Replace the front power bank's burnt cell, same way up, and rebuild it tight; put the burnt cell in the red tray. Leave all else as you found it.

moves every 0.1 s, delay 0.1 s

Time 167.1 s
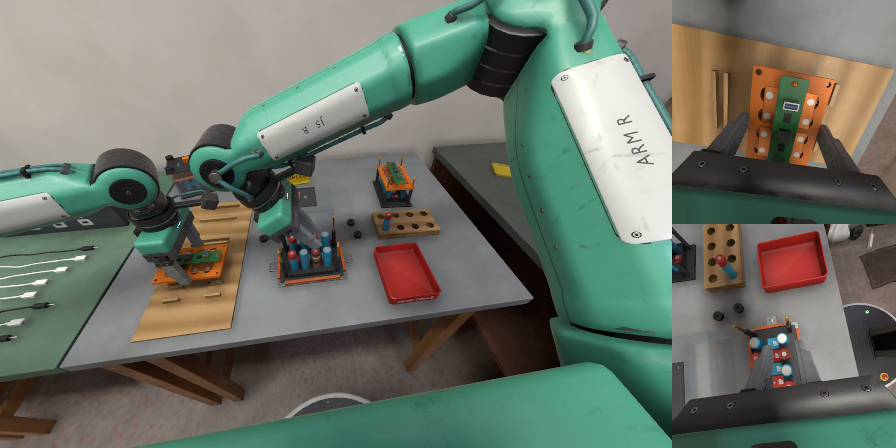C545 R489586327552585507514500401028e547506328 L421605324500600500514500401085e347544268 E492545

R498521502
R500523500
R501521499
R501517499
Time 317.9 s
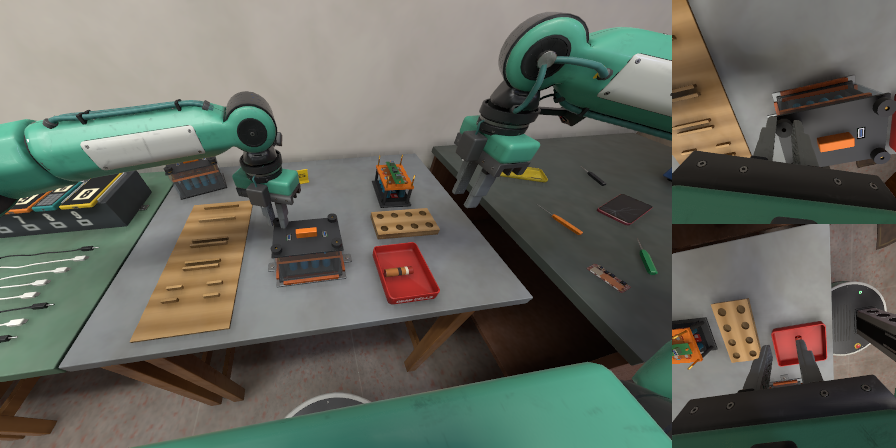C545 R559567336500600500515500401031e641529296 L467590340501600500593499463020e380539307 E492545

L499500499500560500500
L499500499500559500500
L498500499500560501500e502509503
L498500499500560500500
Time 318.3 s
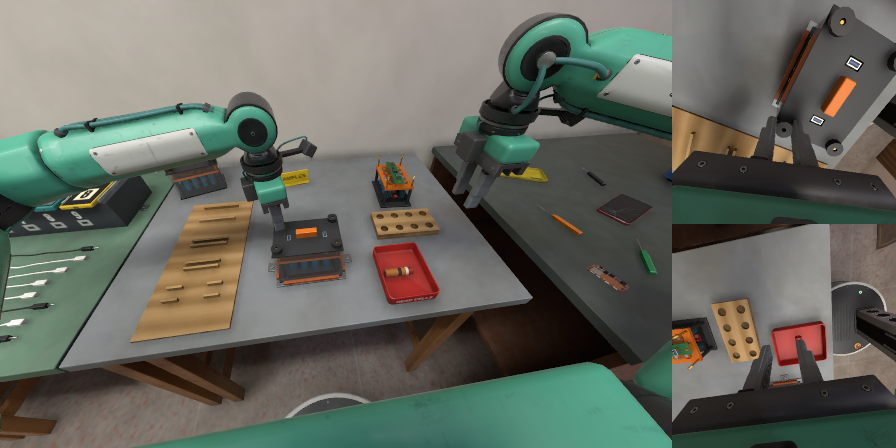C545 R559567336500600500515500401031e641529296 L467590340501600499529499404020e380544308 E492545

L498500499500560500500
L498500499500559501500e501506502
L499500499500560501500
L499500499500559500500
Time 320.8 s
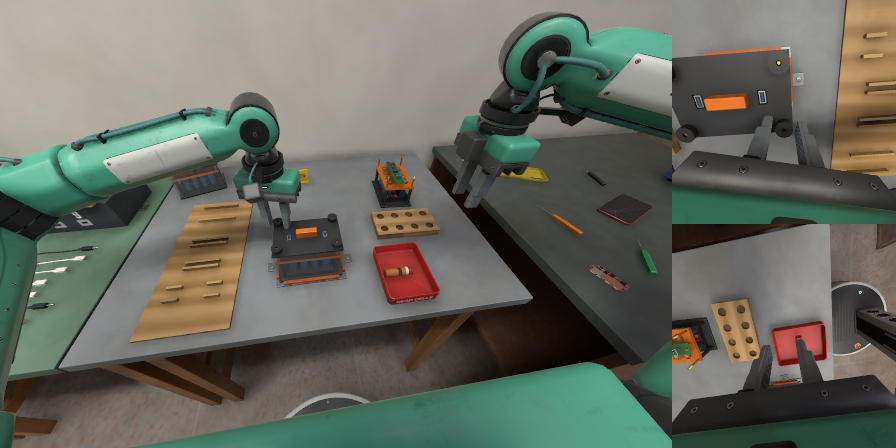C545 R559567336500600500515500401031e641529296 L467590340499600499400499500030e381551310 E492545

L499499499501440500500e498493498
L499499499500440499500
L500499499500441499500e499492498
L500499499500440500500
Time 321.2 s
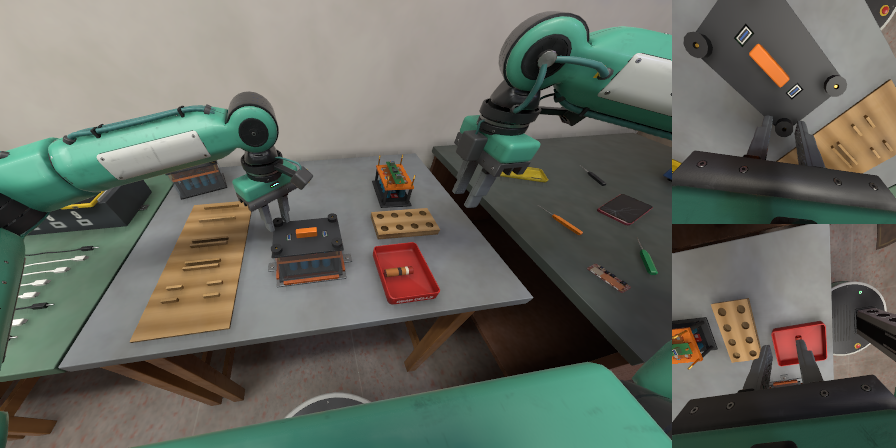C545 R559566336500600500515500401031e641529296 L467590340500600499437499422030e380548309 E492545

L500499499500441500500
L499499499500440500500e499492498
L499499498500440500500
L500499498500441500500
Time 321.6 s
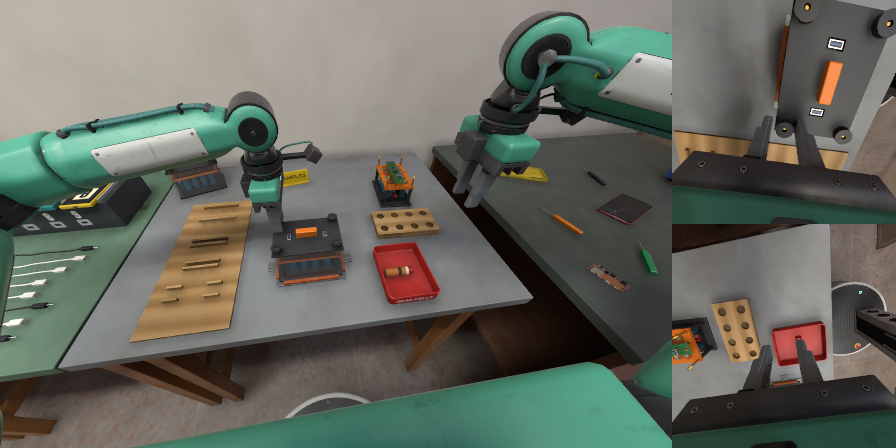C545 R559566336500600500515500401031e641529296 L467590340500600499523499403030e380544308 E492545

L499499499501440500500e500491498
L499499500501440500500
L500499499500441499500e500491498
L500499498500441499500
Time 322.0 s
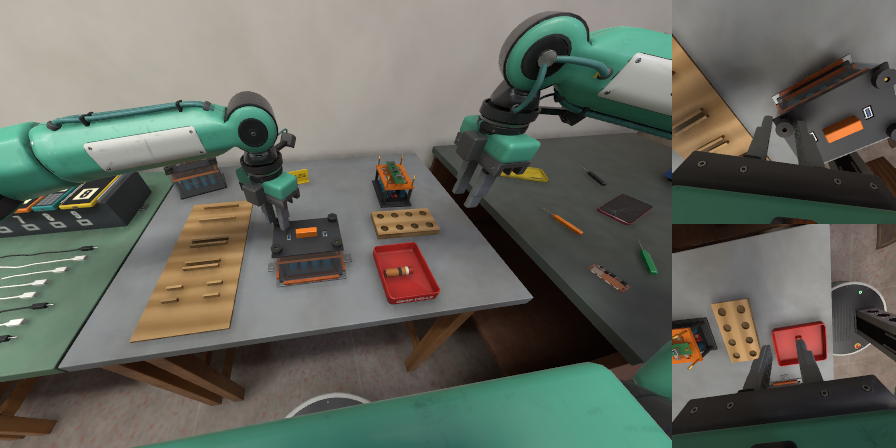C545 R559566336500600500515500401031e641529296 L467590340500600500590500457030e380540307 E492545

L499499499500440500500e501489498
L499499499500440500500
L499499499501441500500
L499499499501440499500e500488496
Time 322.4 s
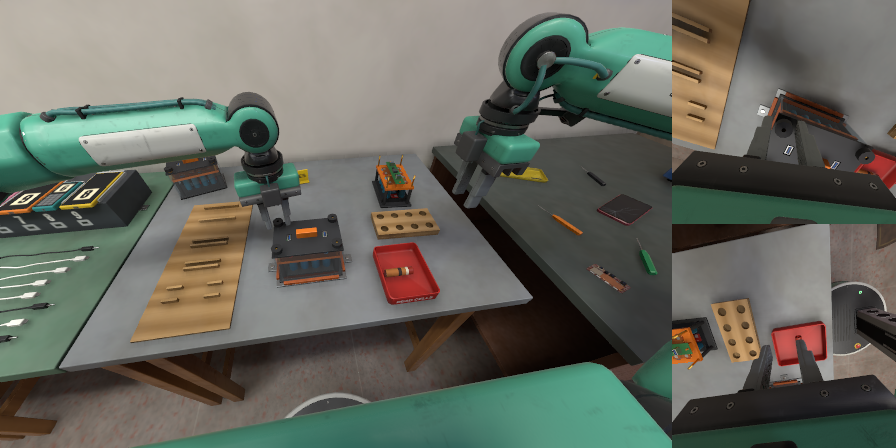C545 R559567336500600500515500401031e641529296 L467590340500600500590501544030e380535307 E492545

L499499499500440499500
L499499498500444500470
L500499498500465500500
L500499499
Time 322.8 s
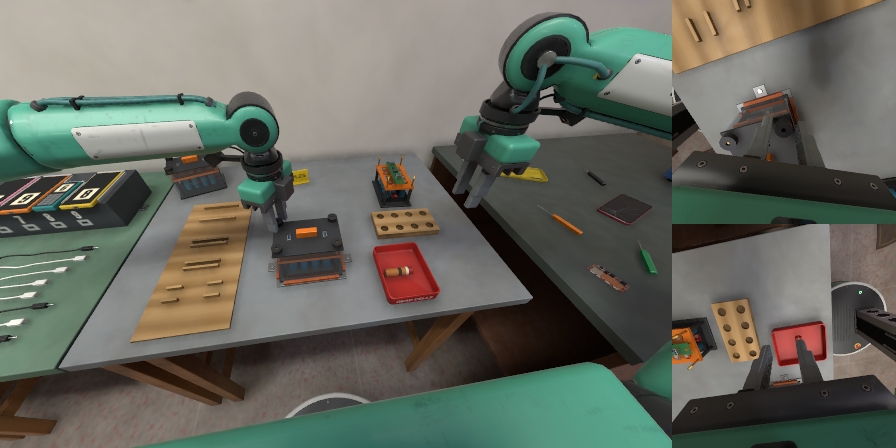C545 R559567336500600500515500401031e641529296 L467590340499600500524501597023e381530305 E492545

hold
L500499499501504500500
L500499499500525500500e499503501
L500499499500547500500
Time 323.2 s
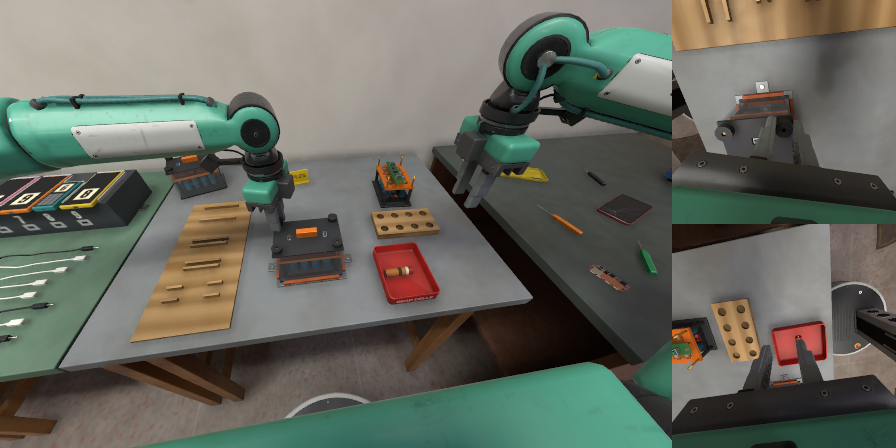C545 R559567336500600500515500401031e641529296 L467590340499600500514500599021e381530305 E492545

L500499499500558500500
L500499499500560500500e498513503
L499499499500560500500
L499499499500560500500
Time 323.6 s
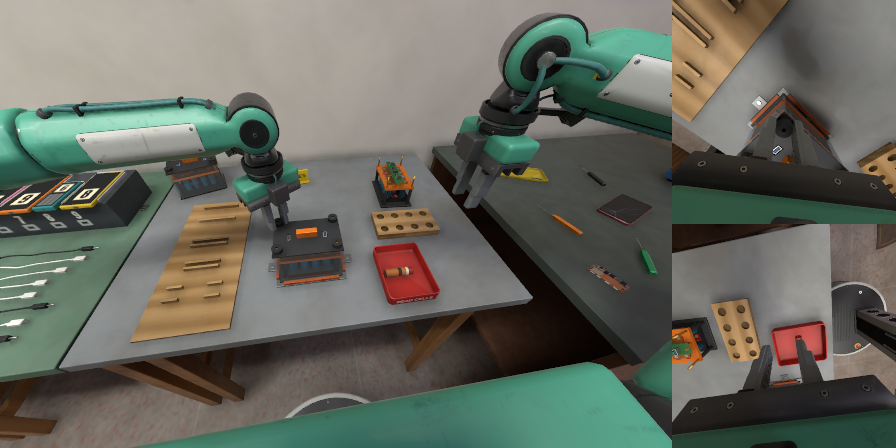C545 R559567336500600500515500401031e641529296 L467590340500600500581500559021e381534306 E492545

L499499499500560500500e500511503
L499499499500560500500
L499499499500560501500
L499499499500560501500e501510503
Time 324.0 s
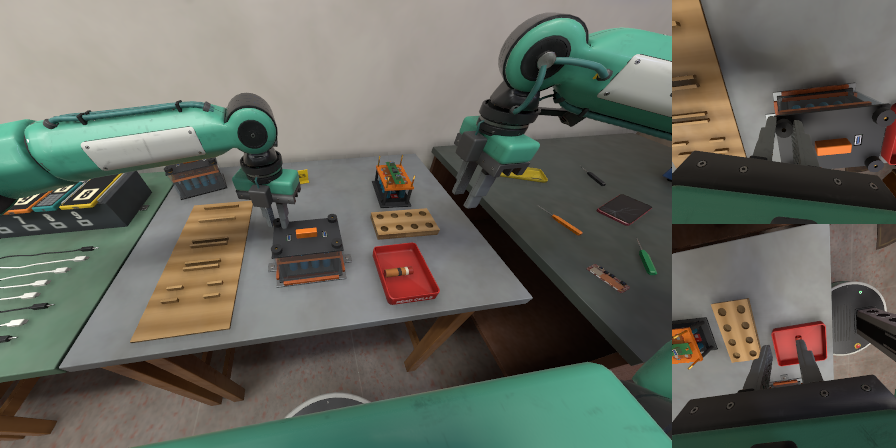C545 R559567336500600500515500401031e641529296 L467590340501600500596499473021e380540307 E492545

L499499499500560501500
L499499499500560501500
L499499499500559501500e502507503
L499499499500559500500
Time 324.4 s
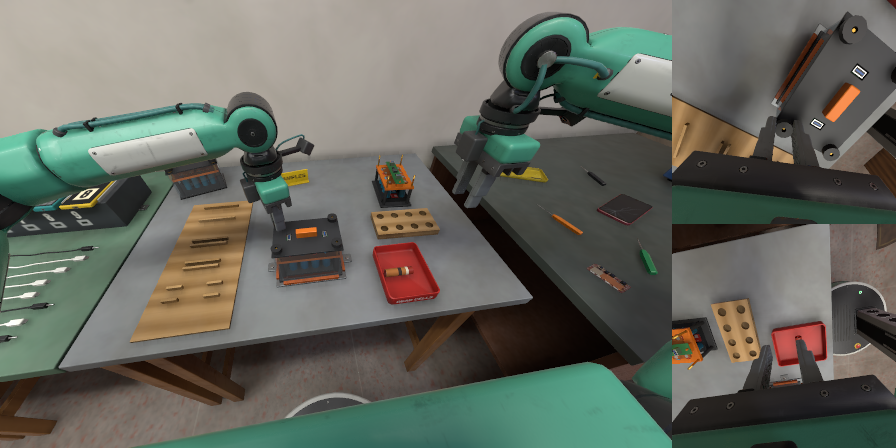C545 R559567336500600500515500401031e641529296 L467590340501600499539499408021e380544308 E492545

L499499499500560500500
L498499499500560500500e502507502
L498499499500560500500
L498499499500560501500
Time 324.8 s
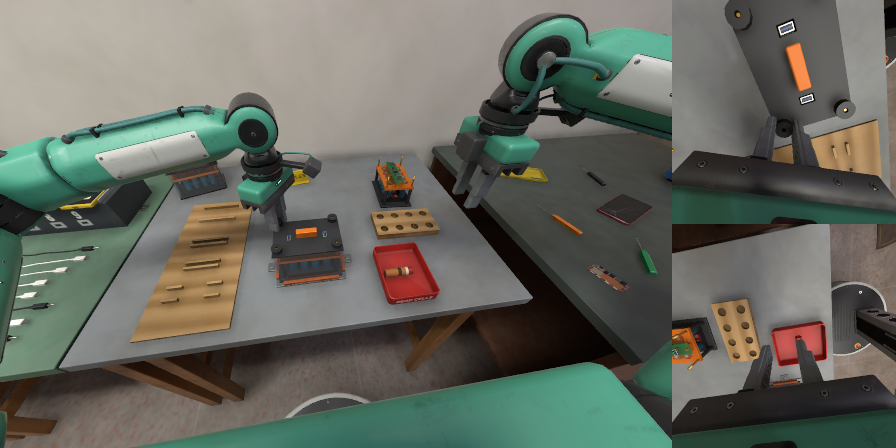C545 R559567336500600500515500401031e641529296 L467590340500600499463499407021e380547309 E492545

L498499499500559501500e501507502
L499499500500560500500
L499499500500560500500
L499499500500560501500e502505502
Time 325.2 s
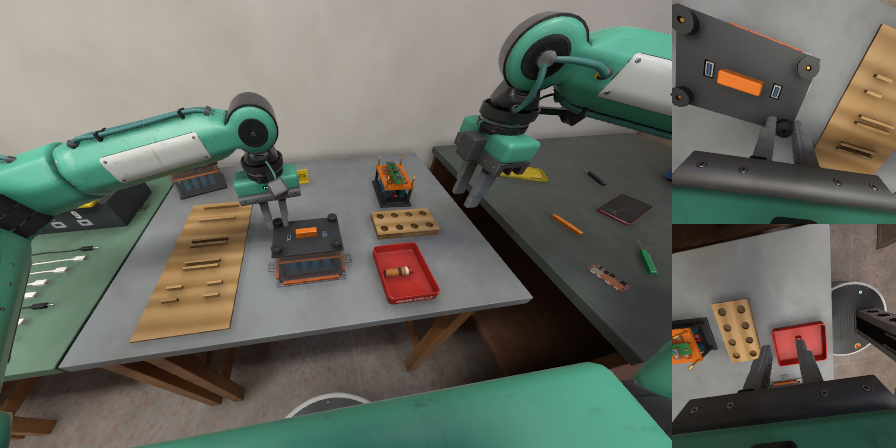C545 R559567336500600500515500401031e641529296 L467590340500600499402499482021e381551310 E492545

L499499500500560501500
L499499500500556500500
L499499500501534500500
L499499499501512500500
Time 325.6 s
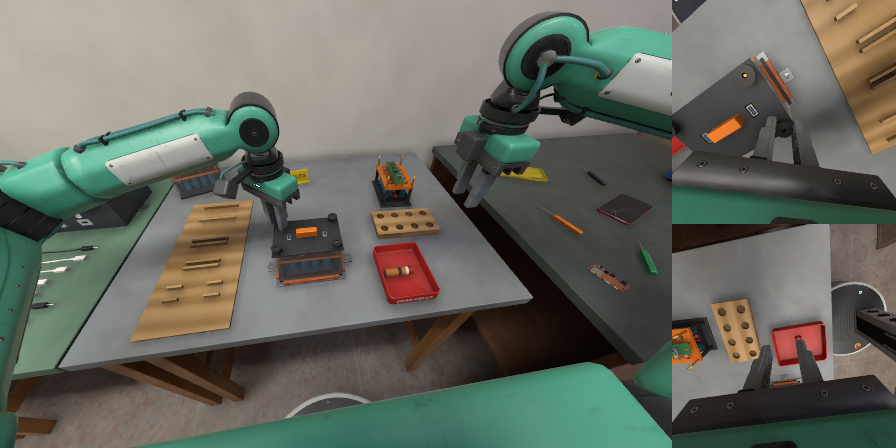C545 R559566336500600500515500401031e641529296 L467590340499600499424500565021e381553311 E492545

hold
hold
L499499500500500500510
L499499500500500500509
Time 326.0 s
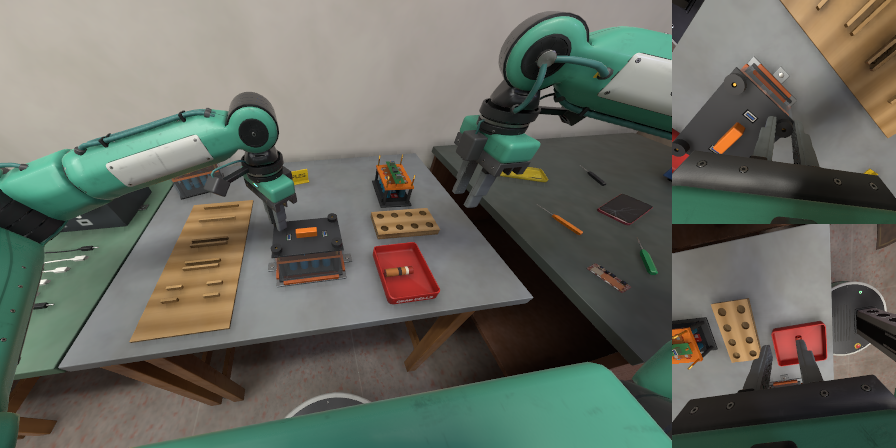C545 R559566336500600500515500401031e641529296 L467590340499600499431500573021e381554311 E492545

hold
hold
L500499498501496500500
L500499498501475500500e499494499
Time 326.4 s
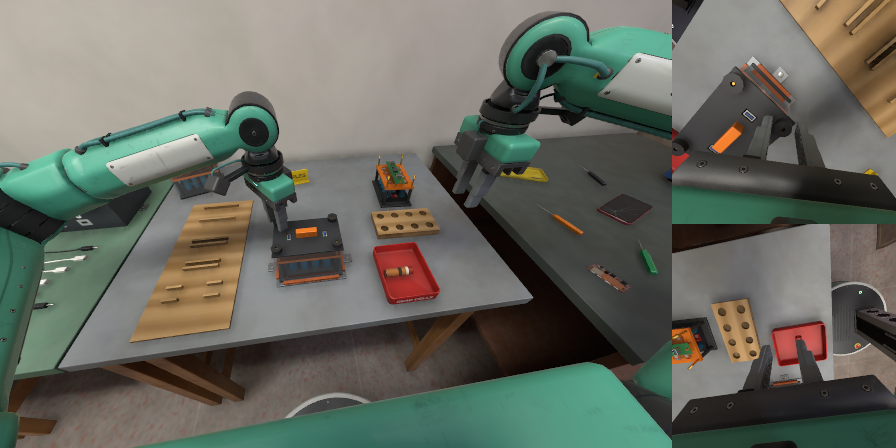C545 R559566336500600500515500401031e641529296 L467590340499600499431500573030e382554311 E492545

L499499499500452500500
L499499499500442500500
L499500499500440500500e499495499
L499499499501440499500
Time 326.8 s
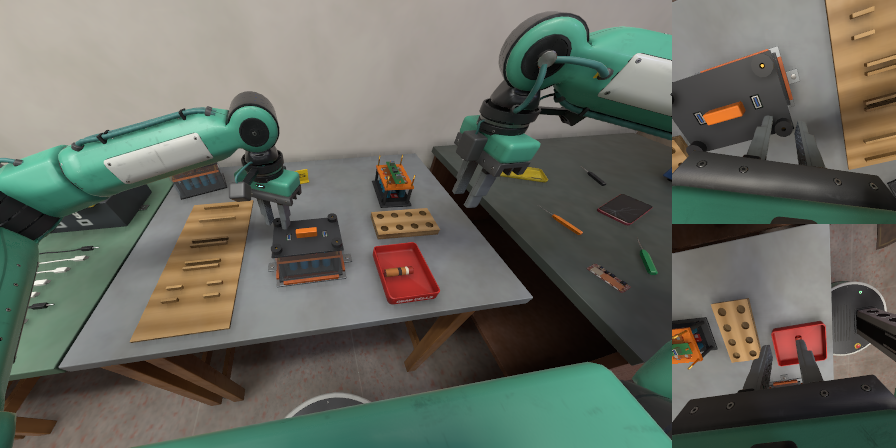C545 R559566336500600500515500401031e641529296 L467590340499600499402499522030e381552310 E492545

L499498499501440499500
L499499498500441500500e500493499
L500500499500441500500
L500499499500440500500e500493499
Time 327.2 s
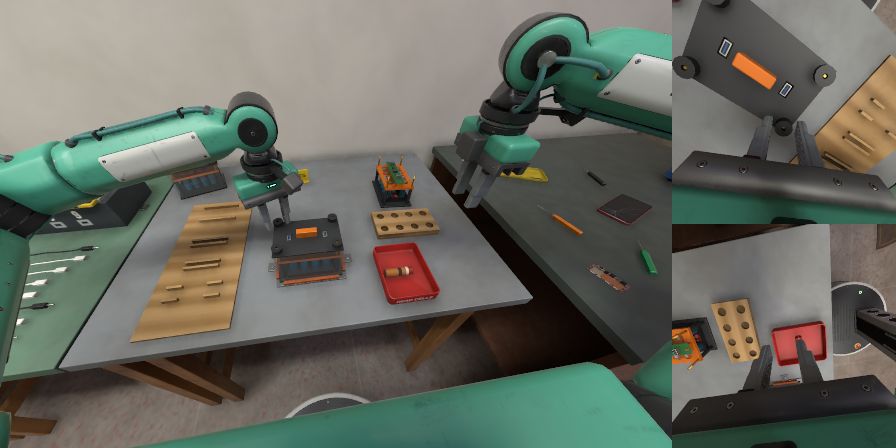C545 R559567336500600500515500401031e641529296 L467590340500600499422499437030e381549309 E492545

L499499499500441500500
L499499499500440500500e499491498
L500499499500440499500
L500499499501441499500
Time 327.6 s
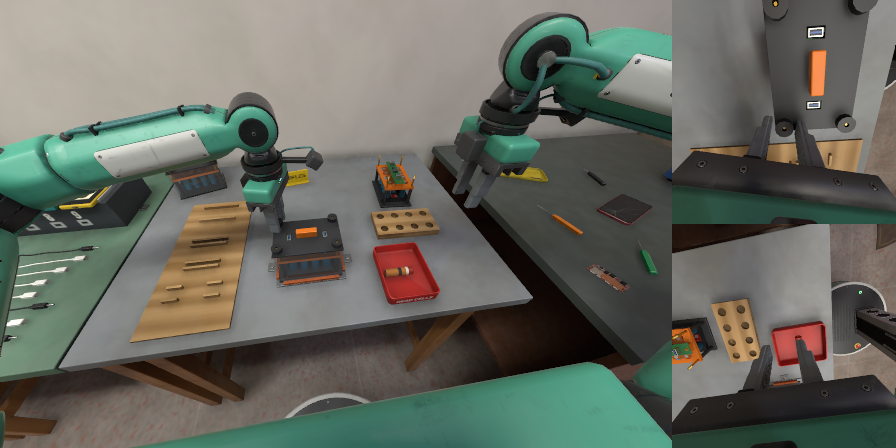C545 R559567336500600500515500401031e641529296 L467590340500600499489499401030e380545309 E492545

L499500498500440500500e500491498
L499499499500441500500
L500499499500441500500
L500499499500440499500e501490498
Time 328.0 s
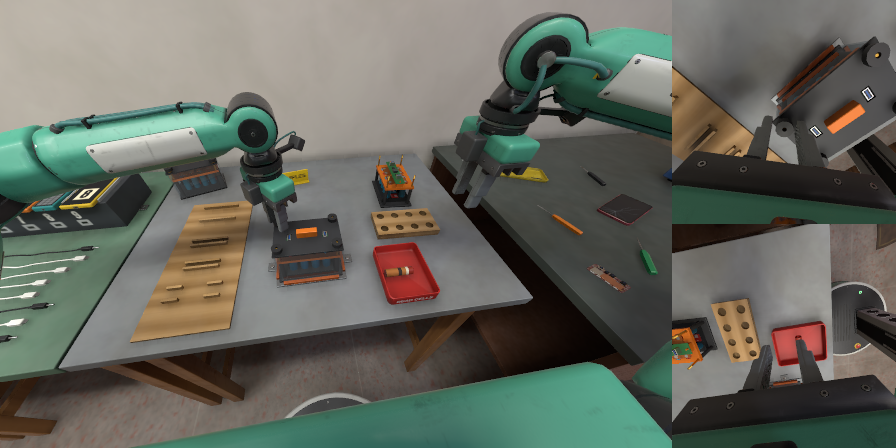C545 R559567336500600500515500401031e641529296 L467590340500600500578500438030e380541308 E492545

L499499499500440500500
L499499499500441500500
L499499499501441500500e501490498
L499499499501440500500
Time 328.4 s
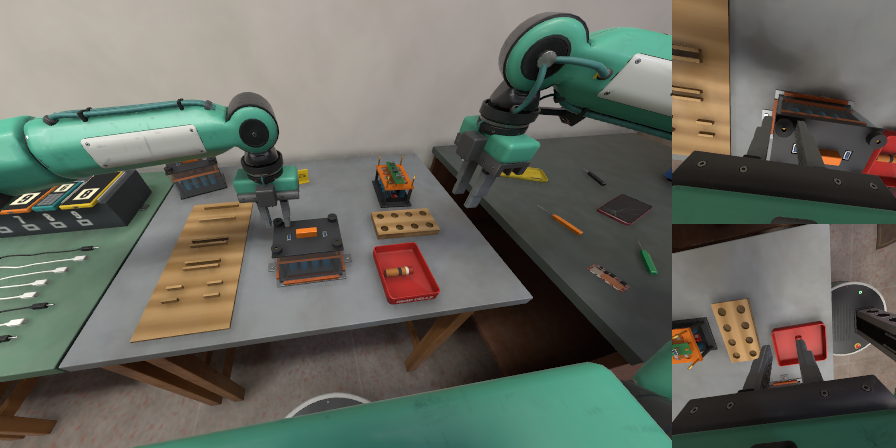C545 R559567336500600500515500401031e641529296 L467590340500600499599500511030e380537307 E492545

L500499498501441499500e503489498
L500499498500440499500
L499499499500444499470
L499499499500465500500e502493499
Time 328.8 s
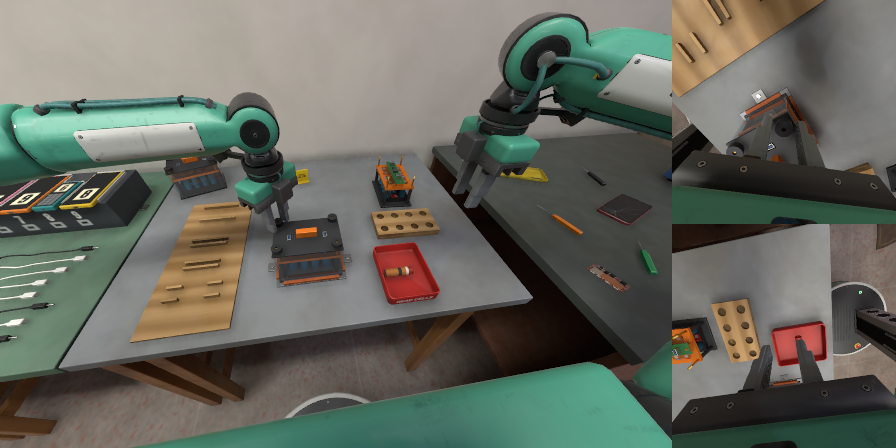C545 R559567336500600500515500401031e641529296 L467590340499600500543500590030e381532306 E492545

hold
L499500499500498500500
L499500499500504500500
L499500499500525500500
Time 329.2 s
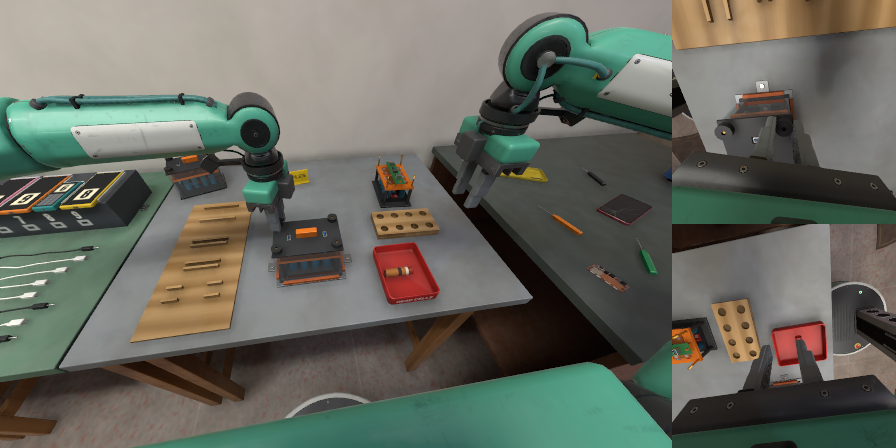C545 R559567336500600500515500401031e641529296 L467590340499600500513500599021e381530305 E492545

L499500499500548500500
L499500499500558500500e497511502
L499500499500559500500
L499500500500560500500
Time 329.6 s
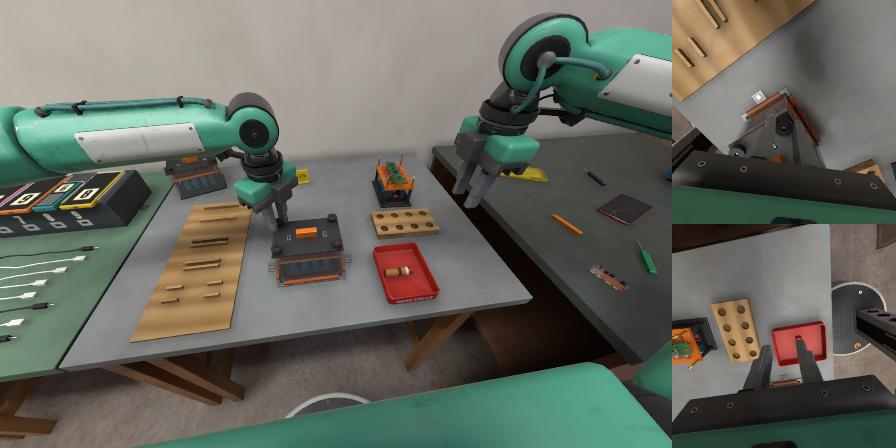C545 R559567336500600500515500401031e641529296 L467590340500600500566500575021e380534306 E492545

L499500500500560500500
L499500500500559500500e500511503
L499500500500560501500
L499500499500561501500
